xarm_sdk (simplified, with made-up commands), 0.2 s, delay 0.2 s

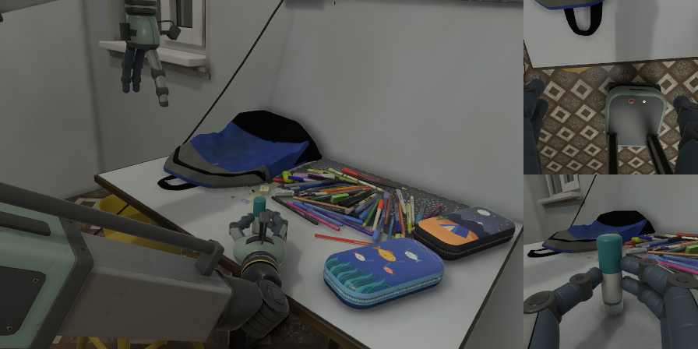R 690 -32 52, 64 77 0, 77 -64 0, 16, tips 0 -16 145, 12 17 146, -12 17 146. L 590 228 263, 0 0 -100, 0 -100 0, 126, tips 0 75 145, 12 -74 147, -12 -74 147. Camera 246 -513 430, 62 68 -39, 75 -66 6
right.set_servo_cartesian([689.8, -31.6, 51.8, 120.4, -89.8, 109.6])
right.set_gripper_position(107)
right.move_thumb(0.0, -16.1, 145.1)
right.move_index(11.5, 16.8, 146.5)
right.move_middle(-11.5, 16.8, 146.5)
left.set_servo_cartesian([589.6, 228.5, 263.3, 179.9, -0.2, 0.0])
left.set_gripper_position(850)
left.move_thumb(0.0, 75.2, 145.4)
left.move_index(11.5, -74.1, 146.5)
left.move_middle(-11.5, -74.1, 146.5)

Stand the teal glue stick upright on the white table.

right.set_servo_cartesian([690.0, -31.5, 51.9, 169.8, -89.4, 60.2])
right.set_gripper_position(114)
right.move_thumb(0.0, -18.2, 145.1)
right.move_index(11.5, 18.9, 146.5)
right.move_middle(-11.5, 18.9, 146.6)
left.set_servo_cartesian([590.2, 228.5, 262.8, 179.9, -0.1, 0.0])
